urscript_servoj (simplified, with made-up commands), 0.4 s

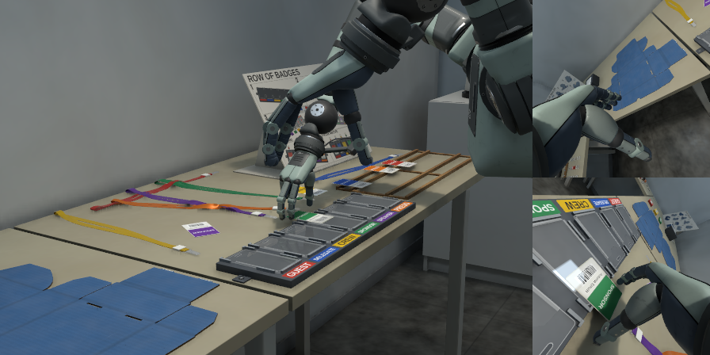R joints 127 25 11 116 -13 -2 -82, 450 -134 29, 5 -2 -100, 39 92 0, 79, tips 7 -14 101, 17 71 106, 4 85 106, -9 36 47. L joints 155 2 -86 120 -71 -21 -35, 327 457 270, 0 0 -100, -100 0 0, 81, tips 13 10 103, 18 -89 104, 3 -90 105, -11 -90 102. Torso joints 664. Base. Camera 231 1182 427, 20 -95 -24, -98 -21 -2
right: servoj([2.2204, 0.4342, 0.1968, 2.0292, -0.2188, -0.0336, -1.4334])
right: rq_move(4)
right: set_thumb([0.007, -0.014, 0.101])
right: set_index([0.017, 0.071, 0.106])
right: set_middle([0.004, 0.085, 0.106])
right: set_ring([-0.009, 0.036, 0.047])
left: servoj([2.6994, 0.0384, -1.4995, 2.1027, -1.2390, -0.3667, -0.6137])
left: rq_move(0)
left: set_thumb([0.013, 0.010, 0.103])
left: set_index([0.018, -0.089, 0.104])
left: set_middle([0.003, -0.090, 0.105])
left: set_ring([-0.011, -0.090, 0.102])
set_torso([0.664])
set_base([0.000, 0.000, 0.0000])

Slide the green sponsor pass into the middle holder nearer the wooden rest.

right: servoj([2.2351, 0.4331, 0.1975, 2.0355, -0.2146, -0.0385, -1.4259])
right: rq_move(0)
right: set_thumb([0.006, -0.023, 0.096])
right: set_index([0.017, 0.077, 0.106])
right: set_middle([0.004, 0.106, 0.099])
set_base([0.000, 0.000, -0.0001])
